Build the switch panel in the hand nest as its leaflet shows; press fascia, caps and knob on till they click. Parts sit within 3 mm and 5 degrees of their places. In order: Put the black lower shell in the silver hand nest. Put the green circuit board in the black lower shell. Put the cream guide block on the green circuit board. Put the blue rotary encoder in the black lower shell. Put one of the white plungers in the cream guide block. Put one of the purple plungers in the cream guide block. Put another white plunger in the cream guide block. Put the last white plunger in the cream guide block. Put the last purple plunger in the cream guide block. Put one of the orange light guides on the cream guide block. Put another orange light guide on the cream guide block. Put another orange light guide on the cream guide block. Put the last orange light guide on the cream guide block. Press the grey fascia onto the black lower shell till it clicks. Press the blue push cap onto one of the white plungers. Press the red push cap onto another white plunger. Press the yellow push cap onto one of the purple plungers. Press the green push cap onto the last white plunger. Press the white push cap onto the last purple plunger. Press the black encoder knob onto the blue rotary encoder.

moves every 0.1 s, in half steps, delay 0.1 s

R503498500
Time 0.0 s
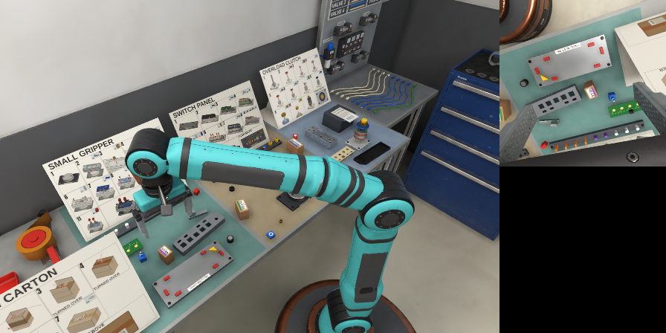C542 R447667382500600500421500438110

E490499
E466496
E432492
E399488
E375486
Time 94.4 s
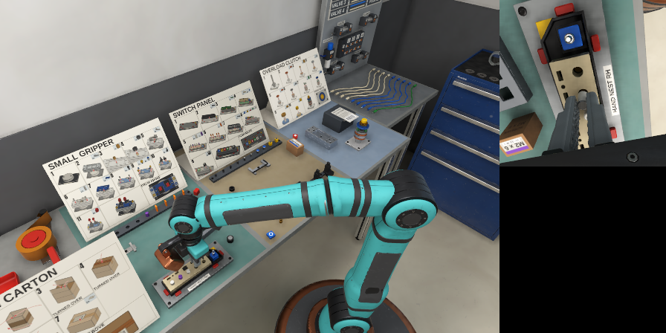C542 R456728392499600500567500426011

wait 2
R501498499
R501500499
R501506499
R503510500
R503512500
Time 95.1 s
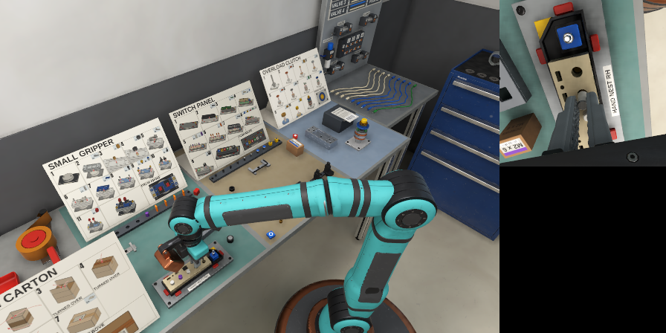C542 R456729392500600500567500426011

R503512500
R501512501
R503510500
R503508500
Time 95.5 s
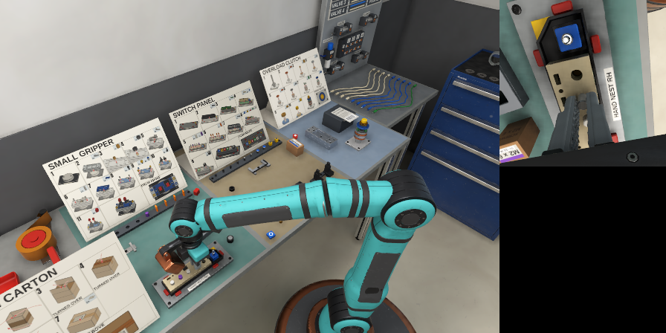C542 R456732392500600500567500426011

hold
hold
hold
R503498500500500500511
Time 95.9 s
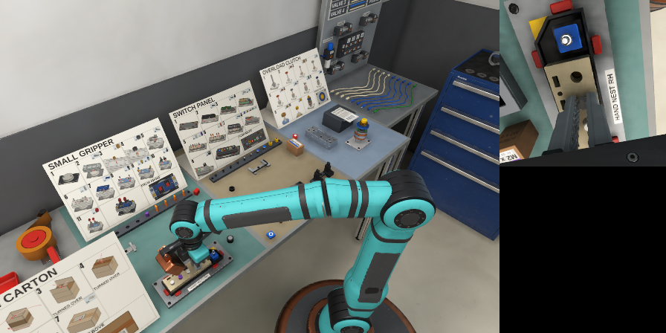C542 R456733392500600500567500426011

hold
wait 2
R501496499
R501486499
R503472500
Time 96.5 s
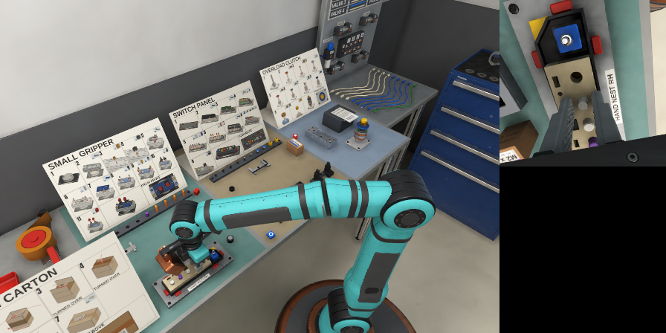C542 R456732392500600500567500426022

R501446501
R497424506
R480412522
R458418546500500500504
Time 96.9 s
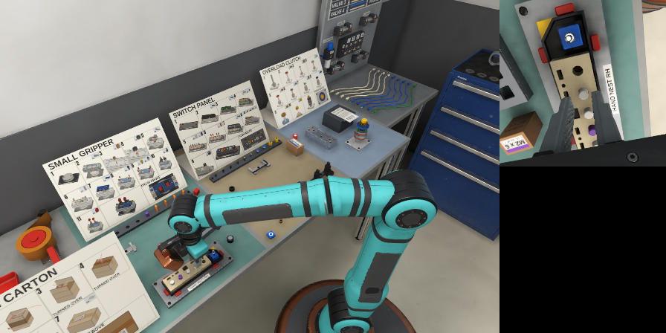C542 R456723392500600500567500426022

R434442570
R418464585
R410484594
R409492598
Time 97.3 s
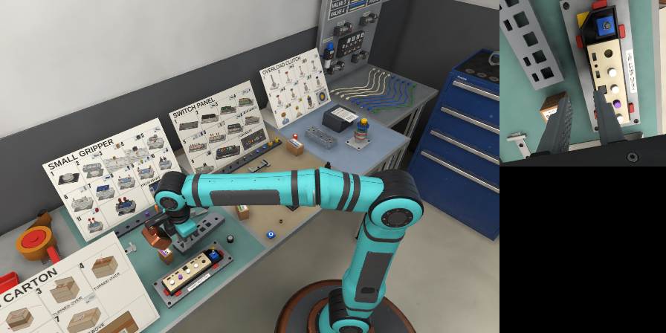C542 R444713404500600500567500426026

R409496598
R409498598
R409498598
R409502598
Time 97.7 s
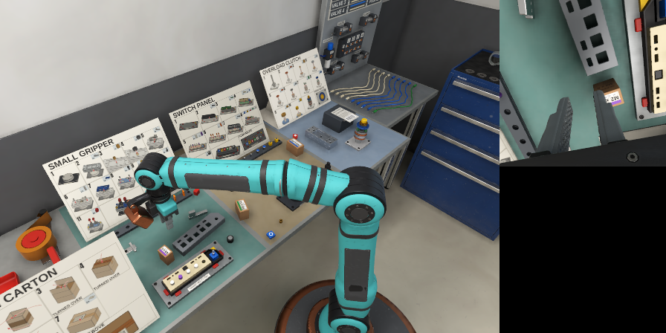C542 R427713422500600500567500426026

R409504598
R410512597
R418530588
R430550574
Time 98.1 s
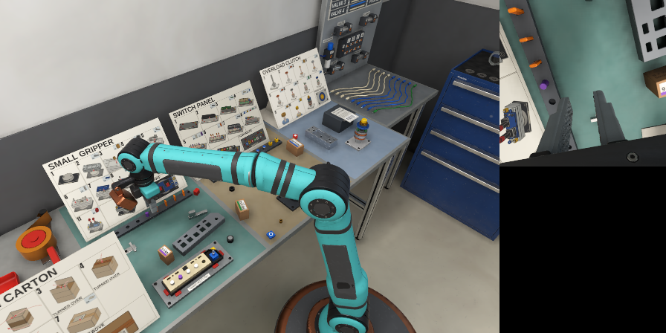C542 R410714439500600500567500426026

R454564548
R477564525
R496544507501498501500
R501524501
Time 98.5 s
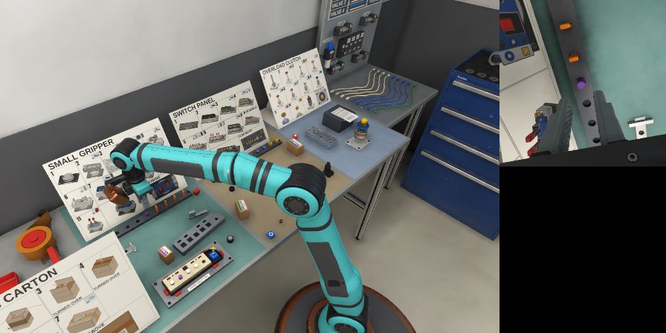C542 R402726448500600500567500426026

hold
R501502499500500500500
hold
hold
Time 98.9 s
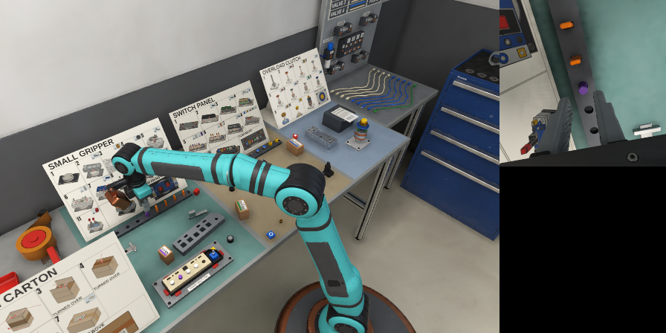C542 R402728448500600500568500426026

R503506500
R503518500
R503534500
R503542500
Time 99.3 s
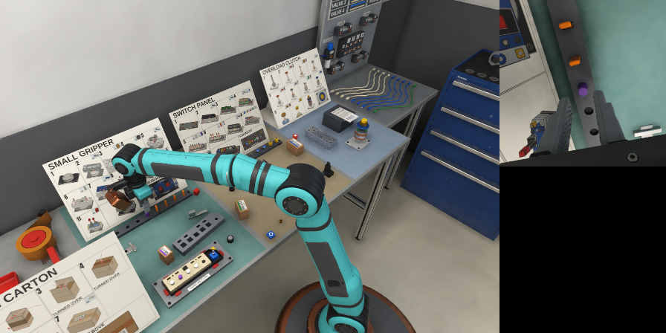C542 R402730448500600500568500426026

R503536500
R503522500
R503508500
R504502498
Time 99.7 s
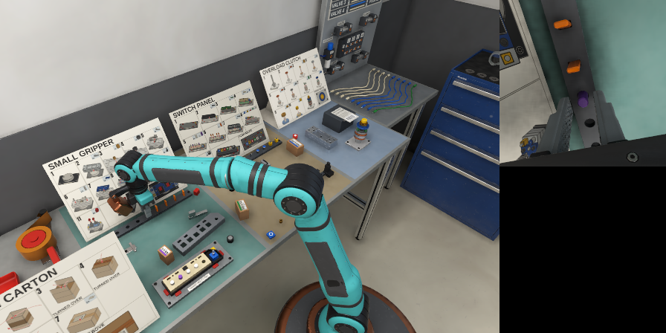C542 R402736448500600500568500426026

hold
R503498500500500500475
hold
hold
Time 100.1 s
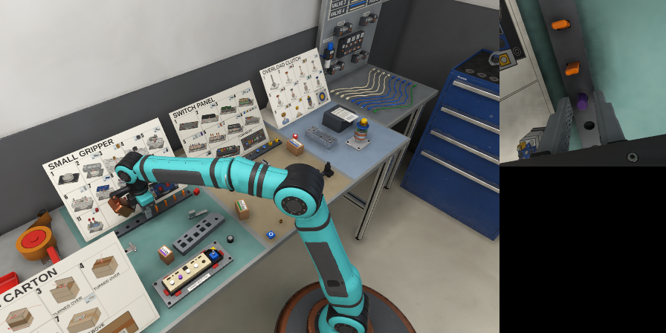C542 R402737448500600500568500426011

hold
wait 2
R503488500
R503476500
R503456500
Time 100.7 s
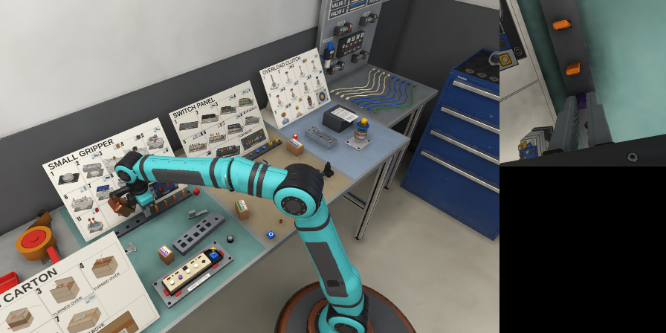C542 R402735448500600500568500426011

R504440498
R510418493
R522402482
R546408461
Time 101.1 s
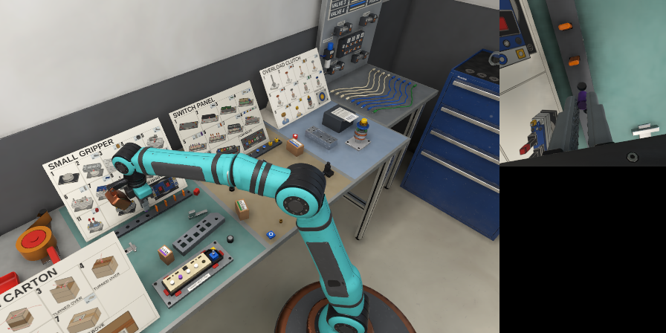C542 R404721446500600500568500426011

R571426440
R590454422
R598472416
R602486415
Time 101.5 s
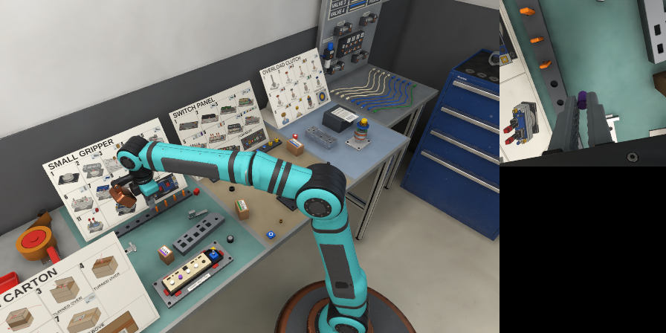C542 R417713435500600501568500426011

R602492415
R604494413
R602496412
R604498413
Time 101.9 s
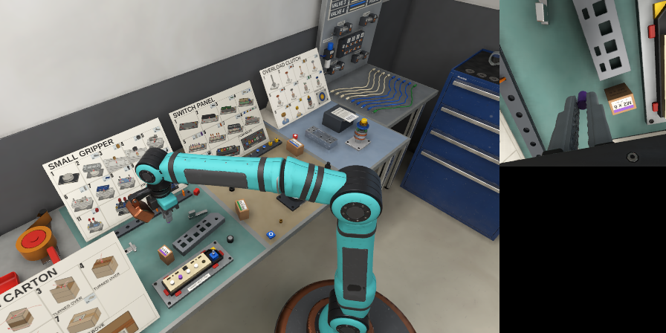C542 R435712419500600501568501426011

R604500413
R602504415
R598510416497502500500
R585532428
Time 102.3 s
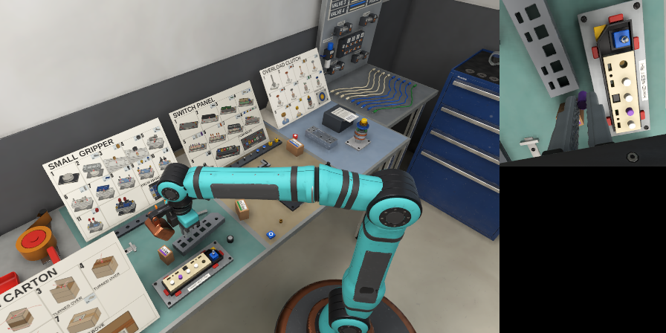C542 R453714404500600501567500426011

R567552445
R541566467
R519564485
R507546495
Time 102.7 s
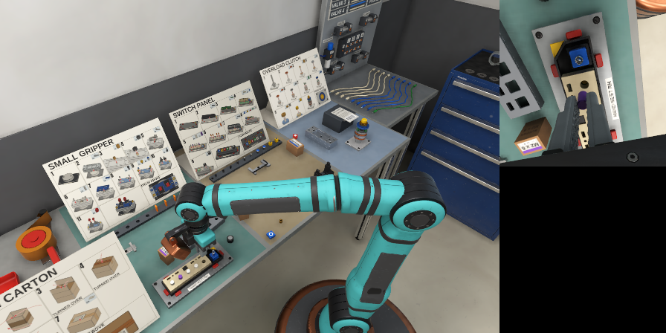C542 R461724397500600500567500426011

R503528500
hold
hold
hold
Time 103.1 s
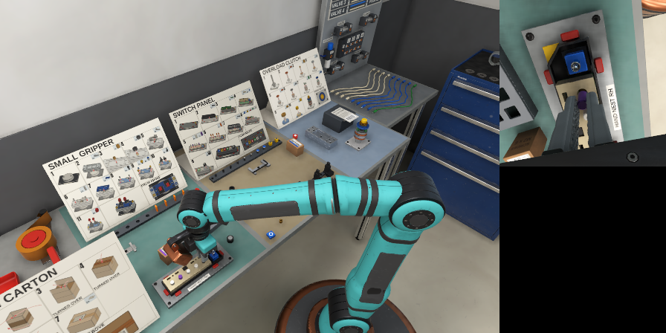C542 R461728397500600499567499426011

R503500500
R501502501
R501506501
R503508500
R503512500
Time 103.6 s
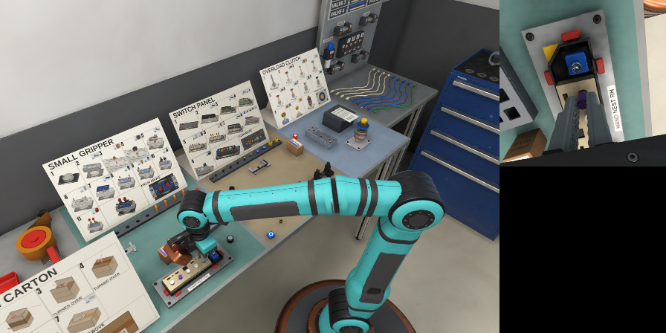C542 R461729397500600499567499426011

R501512499
R501512499
R501510499
R503508500
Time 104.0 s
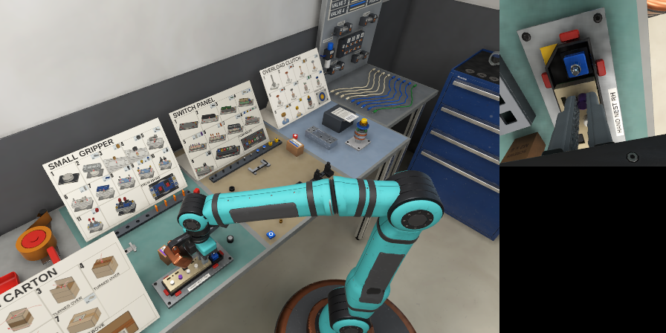C542 R461732397500600499567499426011

R503504500
R503502500
hold
hold
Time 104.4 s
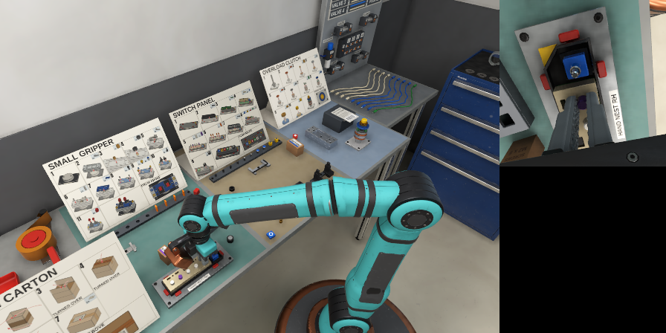C542 R461733397500600499567499426011

hold
R503498500500500500511
hold
hold
hold
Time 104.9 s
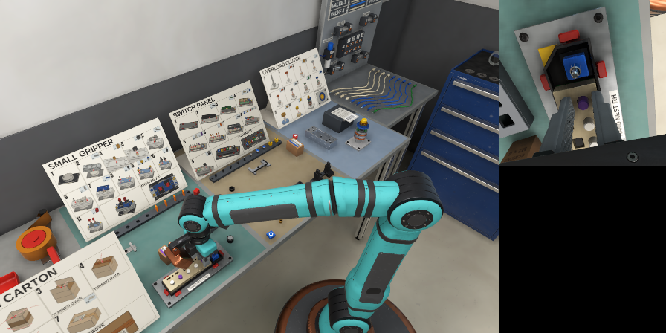C542 R461733397500600499567499426022

R503492500
R503480500
R503460500
R501434501
R489416512
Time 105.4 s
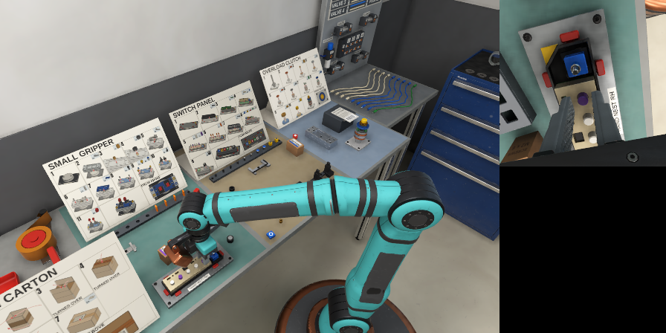C542 R461725397500600499567499426022

R472412534
R449428559501500501504
R430452580
R418474593
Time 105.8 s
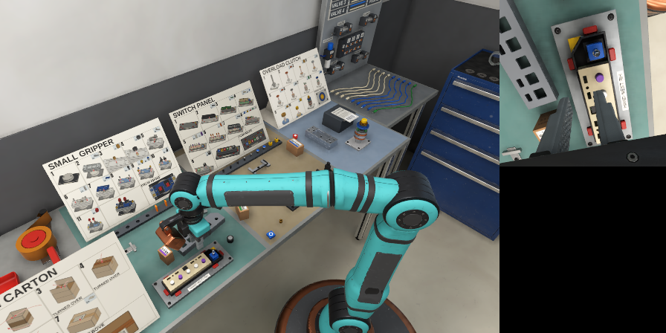C542 R454714405499600500567500426026

R413488599
R412494601
R412498601
R412498601
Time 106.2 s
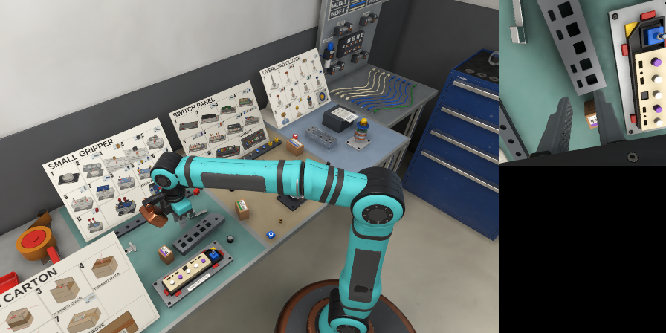C542 R438713423500600499567500426026

R412500601503498500500
R413502599
R413506599
R418518596
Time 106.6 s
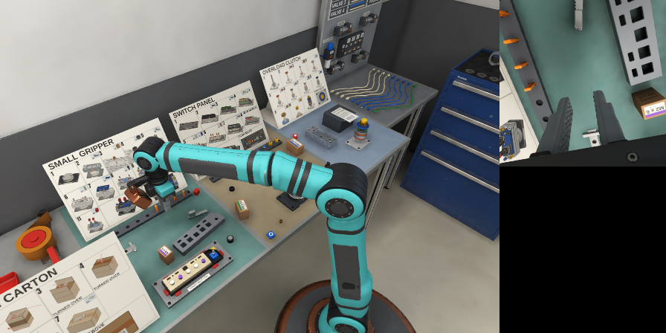C542 R422713441500600500568500426026

R426536587
R443554568
R466564540
R487554518
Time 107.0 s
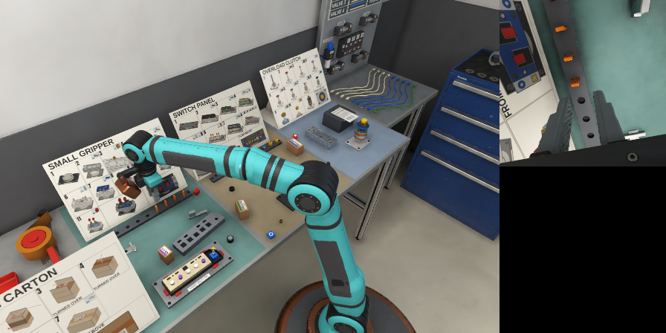C542 R410722454500600500568500426026

R500534503
R503514500
hold
hold
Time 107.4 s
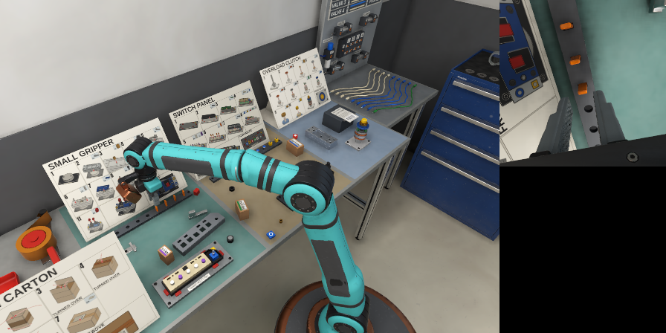C542 R410727455500600501568500426026

hold
R503508500
R501518501499500501500
R500534500
R500540500
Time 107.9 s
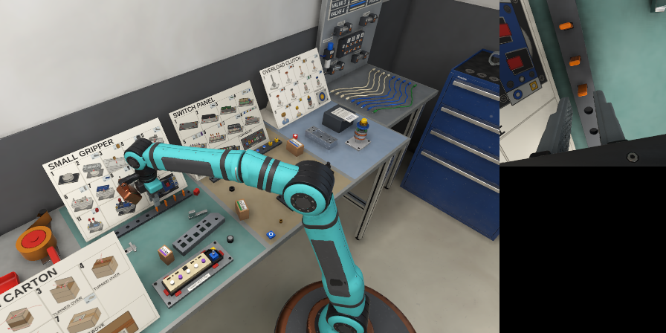C542 R410729455500600500568500426026

R501534499
R503522500
R504508498
R503502500
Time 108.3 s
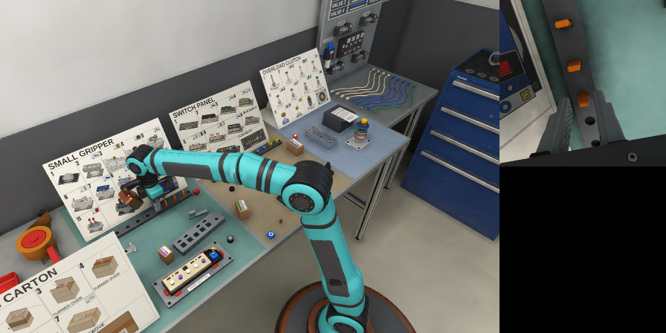C542 R409735455500600500568500426026

R503500500
hold
R503498500500500500475
hold
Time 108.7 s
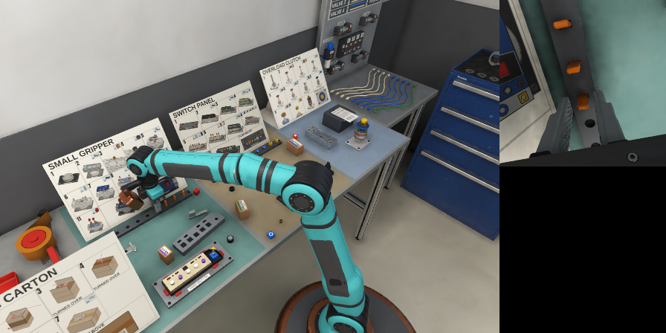C542 R410736455499600500568500426024

hold
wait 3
R503488500
R503476500
R503456500
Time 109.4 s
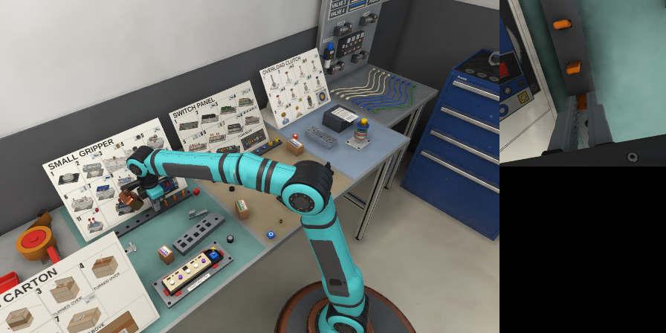C542 R410735455500600500568500426011

R503440497500502500500
R505422491500510500500
R509410481500522500500
R520412453500544500500
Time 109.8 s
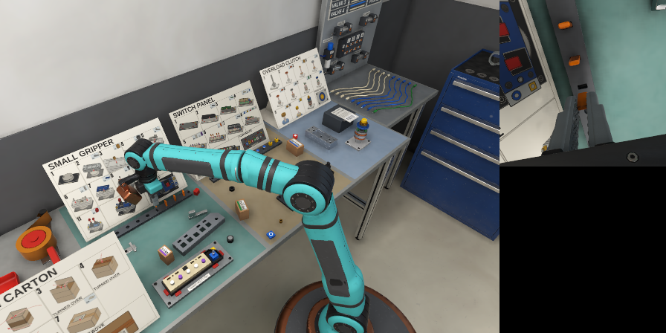C542 R410725454500600500565500424011

R531424422500564500500
R543448388500576500500
R550468370500576500500
R554484362498572499500
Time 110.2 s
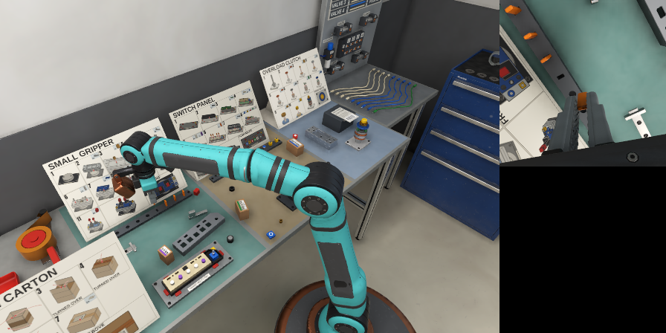C542 R415713440500600501532501405011

R553492359498568499500
R553496359498566502500
R554496359500564502500
R555498359500568500500
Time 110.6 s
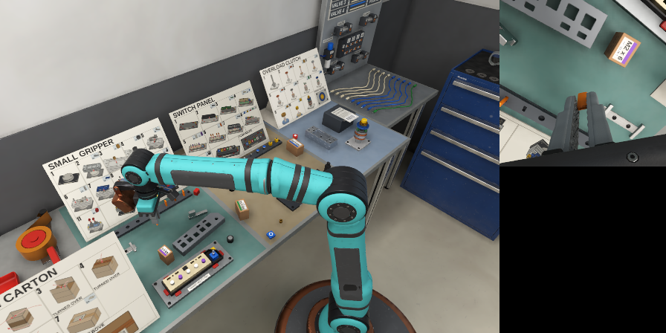C542 R425712411499600501485501401011

R554502361498572500500
R549512370498578500500
R544522387498578501500
R533536417498566501500
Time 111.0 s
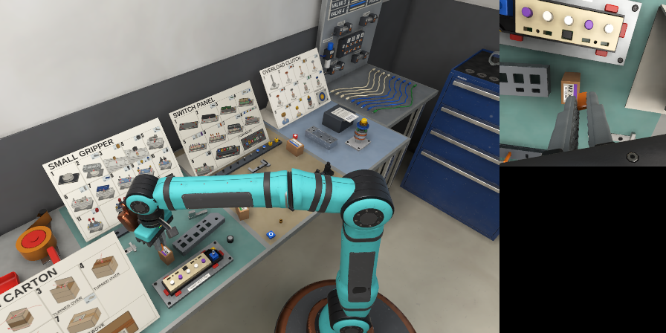C542 R433713391499600501448500415011

R521550449499548498500
R512558477499526498500
R506558492
R504542498
